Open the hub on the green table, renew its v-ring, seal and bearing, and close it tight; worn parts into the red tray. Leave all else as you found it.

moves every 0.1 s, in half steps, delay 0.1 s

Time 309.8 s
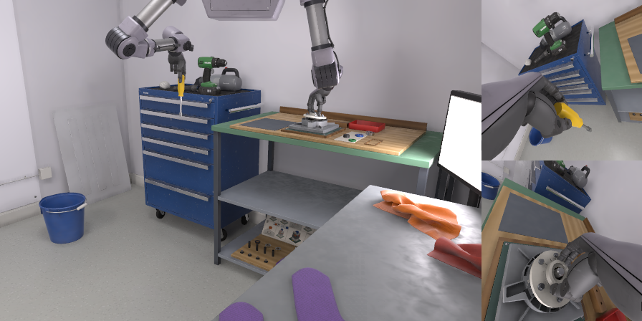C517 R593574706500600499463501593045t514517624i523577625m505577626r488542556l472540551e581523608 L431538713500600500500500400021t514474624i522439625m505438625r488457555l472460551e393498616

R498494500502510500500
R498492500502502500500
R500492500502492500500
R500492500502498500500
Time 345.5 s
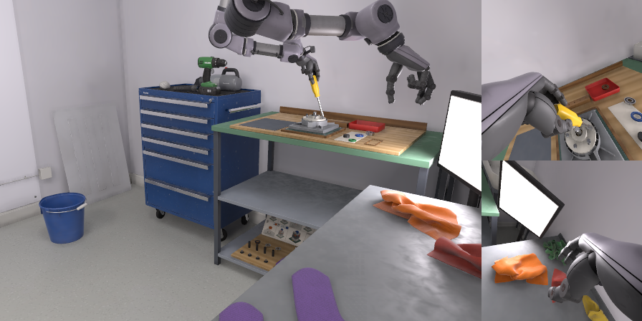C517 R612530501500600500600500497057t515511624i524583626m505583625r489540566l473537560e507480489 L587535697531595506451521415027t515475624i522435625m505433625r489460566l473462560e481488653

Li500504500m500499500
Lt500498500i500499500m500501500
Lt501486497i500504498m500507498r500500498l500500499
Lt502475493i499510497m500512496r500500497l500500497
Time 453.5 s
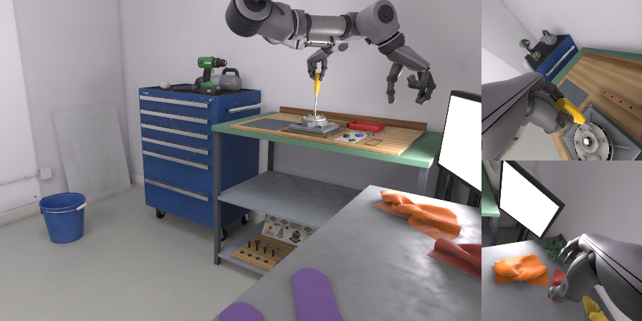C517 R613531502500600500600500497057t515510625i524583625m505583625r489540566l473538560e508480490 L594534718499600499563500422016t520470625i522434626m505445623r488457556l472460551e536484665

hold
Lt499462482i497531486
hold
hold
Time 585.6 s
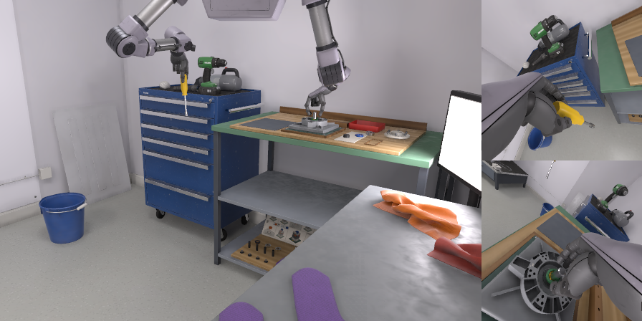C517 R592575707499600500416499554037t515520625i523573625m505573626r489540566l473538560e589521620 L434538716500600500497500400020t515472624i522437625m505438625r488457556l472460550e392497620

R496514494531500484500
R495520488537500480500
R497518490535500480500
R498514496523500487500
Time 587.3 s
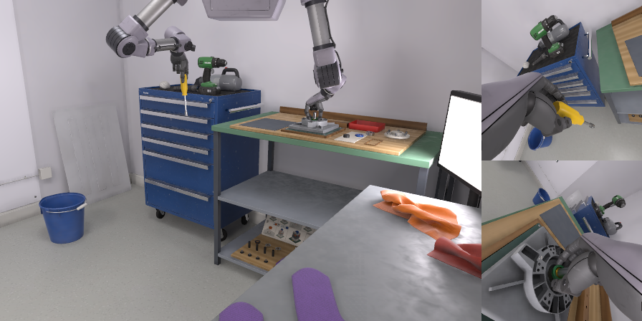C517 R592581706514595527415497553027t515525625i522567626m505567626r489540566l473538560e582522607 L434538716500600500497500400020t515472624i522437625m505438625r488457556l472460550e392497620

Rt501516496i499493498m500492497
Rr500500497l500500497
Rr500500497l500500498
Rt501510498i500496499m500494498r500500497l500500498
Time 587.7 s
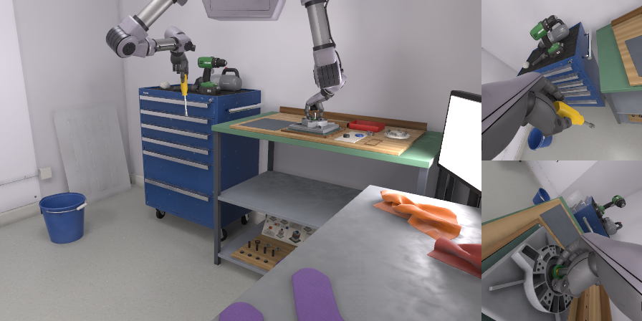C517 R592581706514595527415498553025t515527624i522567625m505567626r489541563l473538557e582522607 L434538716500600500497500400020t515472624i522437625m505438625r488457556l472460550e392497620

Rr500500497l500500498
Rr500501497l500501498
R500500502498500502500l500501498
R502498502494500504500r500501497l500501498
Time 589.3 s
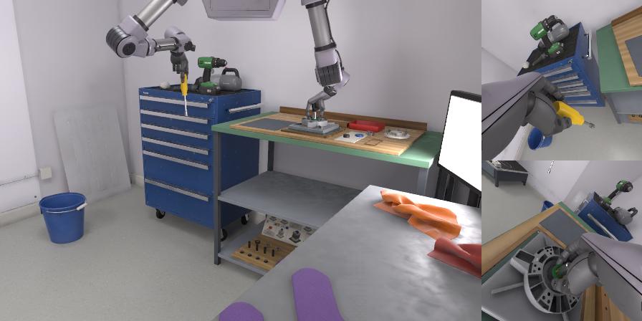C517 R593581707500600500416500554025t515527624i522567625m505567625r488543556l472540551e587522622 L434538716500600500497500400020t515472624i522437625m505438625r488457556l472460550e392497620

Rt500511497i500495499m500494498
Rt500504500i500498500m500498500
Rt500499500i500501500m500501500
hold
Ri500501500m500502500
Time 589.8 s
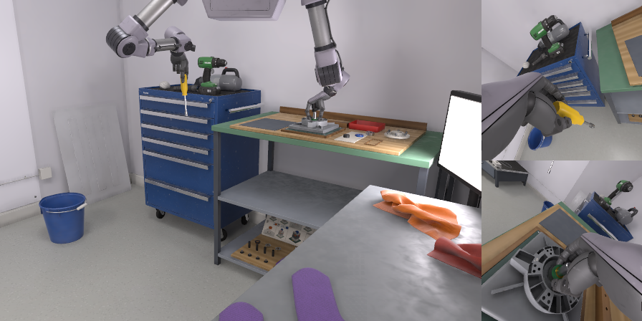C517 R593581707500600500416500554027t515525625i522567625m505567625r488543556l472540551e587522622 L434538716500600500497500400020t515472624i522437625m505438625r488457556l472460550e392497620

Rt500500499i500501500
Rt500498500i500503500m500504500
Rt500496500i500504500m500507500
Rm500507500
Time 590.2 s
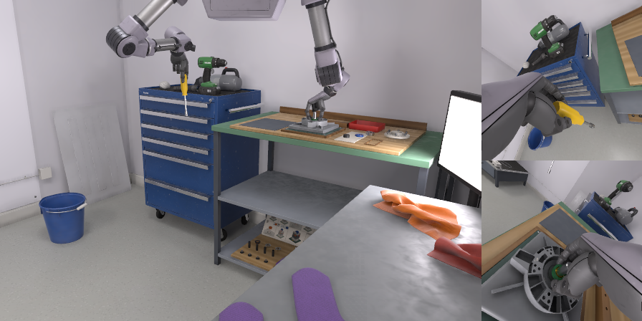C517 R593581707500600500416500554029t515524624i522569625m505567625r488543556l472540551e587522622 L434538716500600500497500400020t515472624i522437625m505438625r488457556l472460550e392497620

Rm500508501
hold
Rm500508502
hold
Rm500508502
hold
Rm500509502
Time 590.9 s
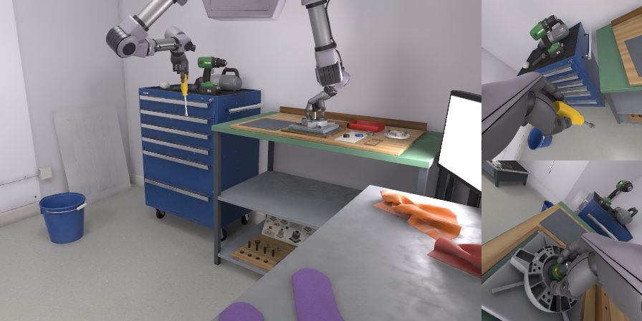C517 R593581706500600500416500554035t515522624i523572625m505570624r488543556l472540551e587522622 L434538716500600500497500400020t515472624i522437625m505438625r488457556l472460550e392497620

R498496502t500498500m500509503
R498488502
R496484502
R496484502
R498490502t500501500m500500499
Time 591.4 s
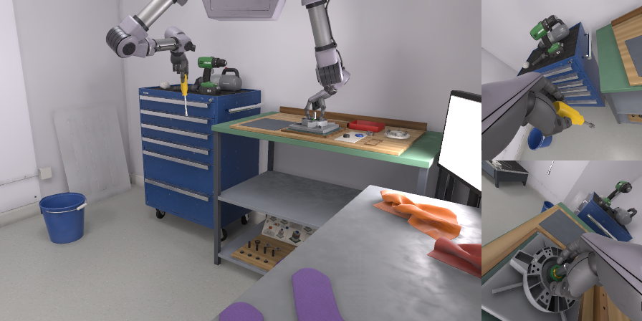C517 R593579706500600500416500554039t515520624i523572625m505577627r488543556l472540551e587522621 L434538716500600500497500400020t515472624i522437625m505438625r488457556l472460550e392497620

Rm500495499r500498504l500499504
Rm500495499r500499505
Ri500501500r500499505l500499505
Ri500499500m500498499r500499507l500499505
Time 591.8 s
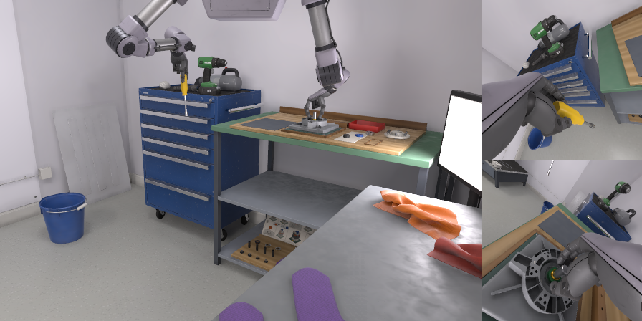C517 R592578707500600500416500554038t515521624i523572625m505575626r488541559l473539554e587522621 L434538716500600500497500400020t515472624i522437625m505438625r488457556l472460550e392497620

Rt500504500i500495500m500495499
Rm500495500
Ri500495500m500496500
Rt500503500i500496500m500496500
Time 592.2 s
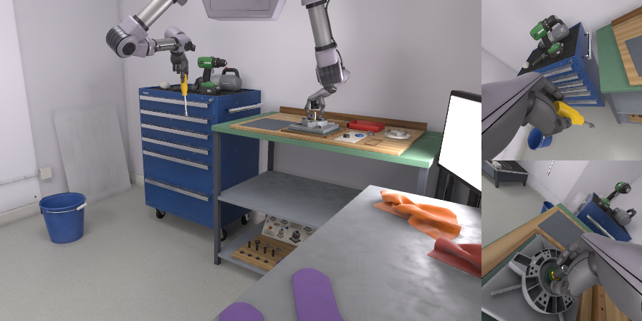C517 R593578707500600500416500554030t515524624i522569625m505570625r489540566l473538559e587522621 L434538716500600500497500400020t515472624i522437625m505438625r488457556l472460550e392497620

Rt500503500m500495500
Rt500503500
Rt500499500m500501500
Rt500508499i500495499m500497499r500500499l500500499
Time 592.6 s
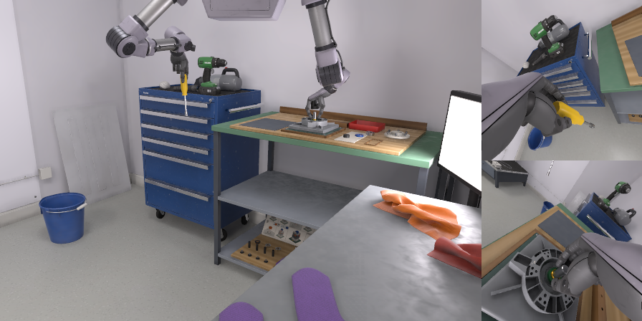C517 R593578707500600500416500554022t516527624i522565625m505564625r489540566l473538559e587522621 L434538716500600500497500400020t515472624i522437625m505438625r488457556l472460550e392497620

Rt499500500i500499500m500499500r500499500l500499500
Rt500501500i500499500m500499500r500499500
Ri500502501l500500501
hold
Ri500501500r500501500
hold
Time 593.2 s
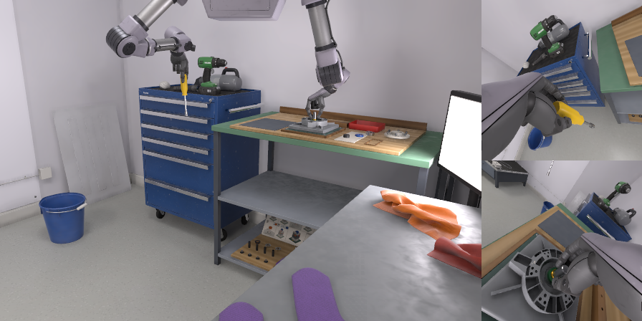C517 R592578707500600500416500554020t515529624i522564625m505564625r489540566l473538560e587522621 L434538716500600500497500400020t515472624i522437625m505438625r488457556l472460550e392497620

hold
R500504500
R500508500
R500510500
R500510500
R500508500
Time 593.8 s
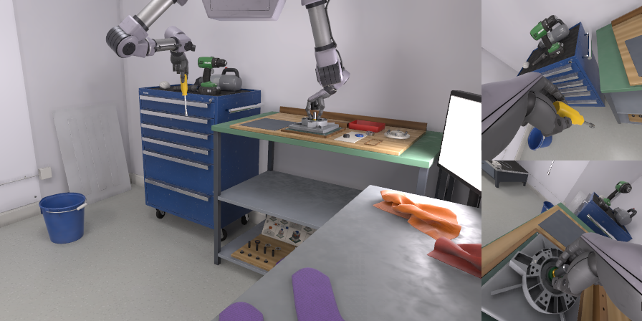C517 R592579707500600500416500554020t515529624i522564625m505564625r489540566l473538560e587522621 L434538716500600500497500400020t515472624i522437625m505438625r488457556l472460550e392497620

R500508500
R500510498m500501501
R500512496
R500516496t500503500i500498500m500501501
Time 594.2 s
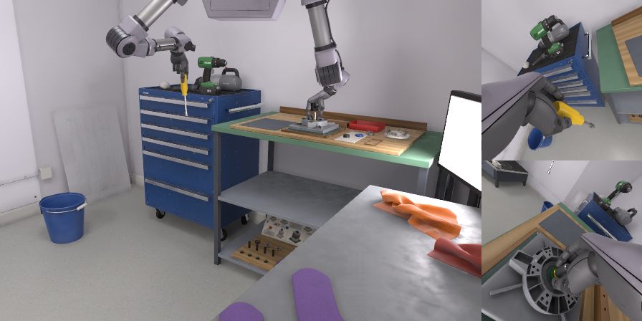C517 R592580707500600501416500554020t516529624i522564625m505563624r489540566l473538560e587522622 L434538716500600500497500400020t515472624i522437625m505438625r488457556l472460550e392497620

R500518494t500508498i500496499m500498500r500500498l500500498
R500520492t500510498i500496499r500500497
R500522492t500511497i500496498m500498500r500500497l500500497
Rt501511497i500496499m500497500r500500497
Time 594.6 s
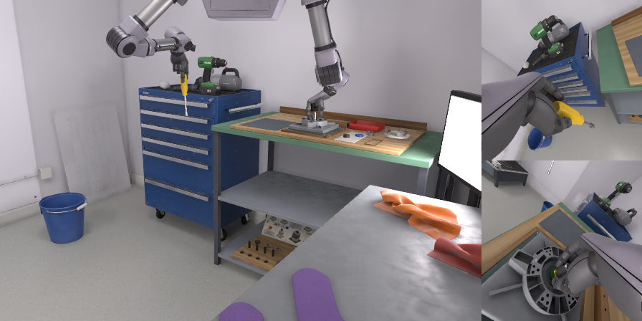C517 R592581707500600501416499554018t515529624i522562625m505562623r489540564l473538558e587522621 L434538716500600500497500400020t515472624i522437625m505438625r488457556l472460550e392497620

Rt501512497i500495499r500500497l500500498
R500516494t501513497m500496500r500500497l500500498
R500512494t501514496i500495498r500500497l500500498
R500508496t501515495i500494498m500495499r500501498l500500498
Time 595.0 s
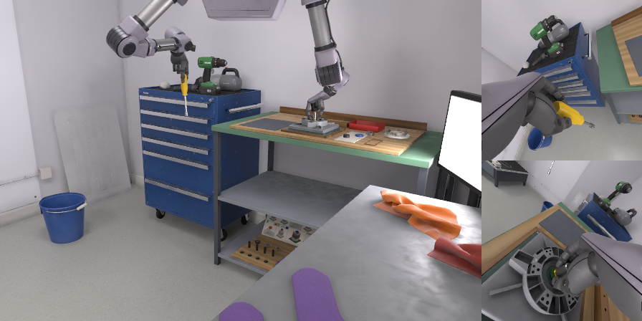C517 R592581707500600501416500554017t515530624i522562625m505563623r489540560l473538555e587522621 L434539716500600500497500400020t515472624i522437625m505438625r488457556l472460550e392497620

R500502498t501514496m500497500r500501498l500501498
Rt501511497i500495499m500498500r500501498l500501498
Rt501509498m500499500r500501498l500501498
Rt501506499i500497500m500500501
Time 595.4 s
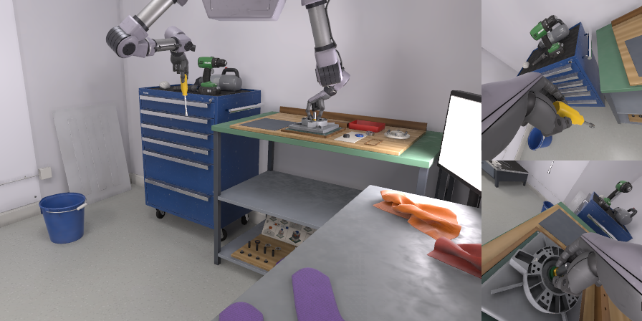C517 R593581707500600500416500554015t515531623i522562625m505560623r488541557l473539553e587522622 L434538716500600500497500400020t515472624i522437625m505438625r488457556l472460550e392497620

Rt501504499i500498500m500501501r500501499l500501499
R500500500t501502500i500499500m500502501r500500501l500501500
R498482500t500501500r500499503l500500502
R498462500t500501500m500502501r500499504l500499503
R500452500t500499500i500502500m500502501r500499504l500499503
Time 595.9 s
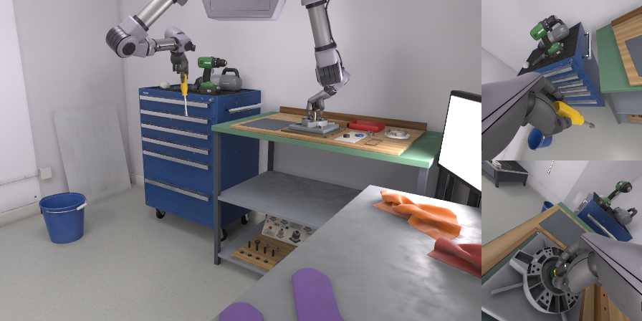C517 R592579707500600500416500554016t515531624i522562625m505562624r488542557l472540552e587522621 L434538716500600500497500400020t515472624i522437625m505438625r488457556l472460550e392497620

R500454500t500498500m500502501r500499506l500499505
R500470500r500499505l500499505
Ri500501500r500499504
hold
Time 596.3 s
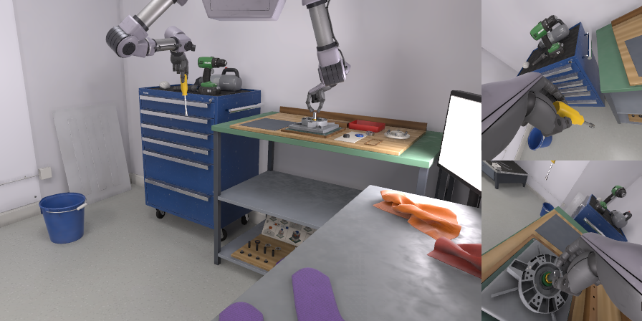C517 R592570707501600500416500554019t515530624i522564625m505564625r489540564l473538558e589521620 L434538716500600500497500400020t515472624i522437625m505438625r488457556l472460550e392497620

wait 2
Rt500496502i501506502m500497498 Lt506462483i498522491
Rt500483503i502519503m500485486
Rt500470501i503532501m500480468
Rt500466497i503532497m500487461
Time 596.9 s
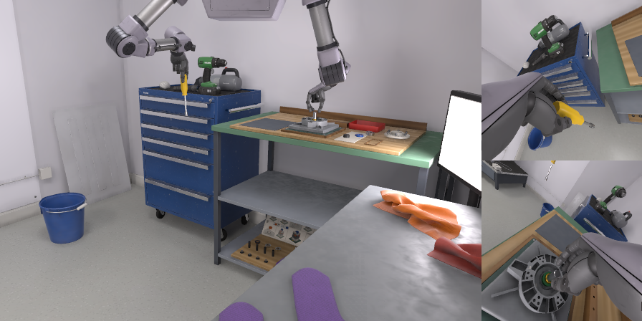C517 R592570707500600500416500554027t515523626i523572627m505558620r489540566l473538559e590521620 L434538716500600500497500400020t515472624i522437625m505438625r488457556l472460550e392497620

Rt500475496m500495467
Rm500500483
Rm500500493
Ri500501500
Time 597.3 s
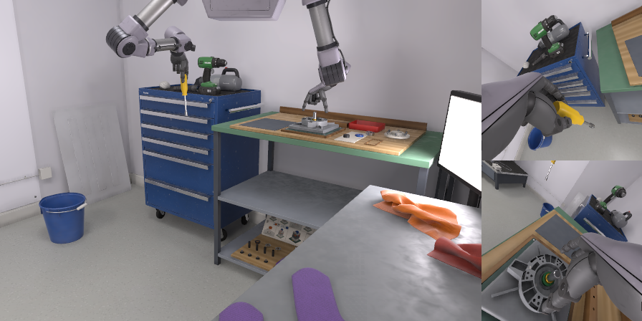C517 R592570707500600500416500554070t515489623i526604625m505544577r489540566l473538559e590521620 L434538716500600500497500400020t515472624i522437625m505438625r488457556l472460550e392497620

hold
R502500500t500505501i500497501
R521492487500518500500t500509501i499491501
R550480471500542500500t500511501i499489501
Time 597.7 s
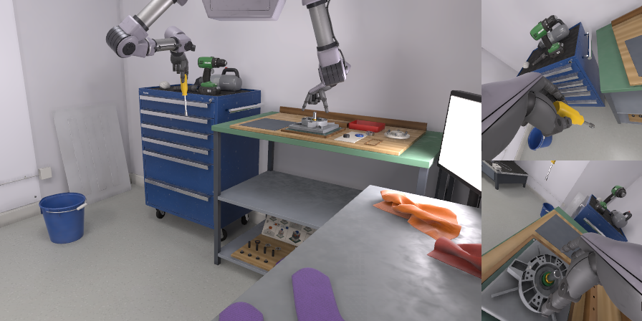C517 R593570707500600500416500554070t515489623i526604625m505544575r489540566l473538559e590521620 L434538716500600500497500400020t515472624i522437625m505438625r488457556l472460550e392497620

R575482452500562500500t500511500i499489500
R587494445500576500500t500510496i499490496
R592502441500582500500t500510490i499490491
R596504441502584500500t500510486i499491487
